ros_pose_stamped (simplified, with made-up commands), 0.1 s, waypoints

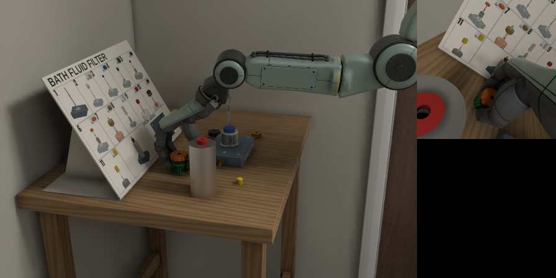R 734 176 28, 0 0 -100, 100 6 0, 33, tips 19 29 149, 28 82 150, 5 82 150, -16 76 145. Base. Camera 223 1148 522, 38 -85 -37, -92 -40 -2
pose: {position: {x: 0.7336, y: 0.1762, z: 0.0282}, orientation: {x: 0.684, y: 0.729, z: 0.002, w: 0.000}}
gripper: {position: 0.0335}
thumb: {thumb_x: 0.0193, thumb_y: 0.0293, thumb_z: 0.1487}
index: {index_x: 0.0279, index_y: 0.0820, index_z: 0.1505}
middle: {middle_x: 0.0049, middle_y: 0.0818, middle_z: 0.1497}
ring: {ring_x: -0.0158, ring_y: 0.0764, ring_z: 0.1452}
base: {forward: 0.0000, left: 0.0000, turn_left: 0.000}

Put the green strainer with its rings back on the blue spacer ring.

pose: {position: {x: 0.7251, y: 0.1597, z: 0.1011}, orientation: {x: 0.684, y: 0.729, z: 0.005, w: -0.004}}
gripper: {position: 0.0191}
thumb: {thumb_x: 0.0213, thumb_y: 0.0474, thumb_z: 0.1446}
index: {index_x: 0.0269, index_y: 0.0690, index_z: 0.1475}
middle: {middle_x: 0.0058, middle_y: 0.0766, middle_z: 0.1486}
ring: {ring_x: -0.0158, ring_y: 0.0750, ring_z: 0.1452}
base: {forward: -0.0006, left: 0.0000, turn_left: 0.001}
